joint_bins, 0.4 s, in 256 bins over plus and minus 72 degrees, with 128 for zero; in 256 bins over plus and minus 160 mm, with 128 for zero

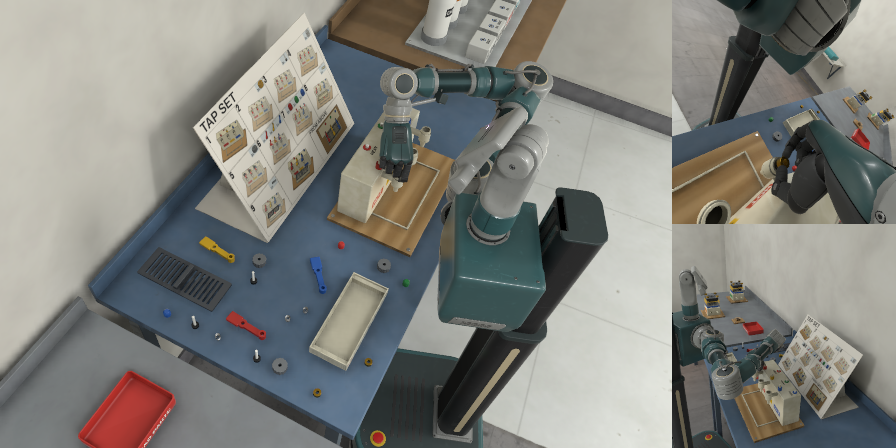R joints 84 116 -75 134 135 -89 -79, 203 -298 972, -1 0 -100, -18 98 0, 5, tips 18 32 106, 19 60 108, 6 45 64, -10 42 57, -22 42 52. Torso joints 617. Base. Camera 303 675 2042, 2 -60 -80, -99 -13 7

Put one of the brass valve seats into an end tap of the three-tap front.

128 128 127 129 127 129 127 2 128 128 128 128 128 128 128 128 128 128 128 128 128 128 128 128 128 128 128
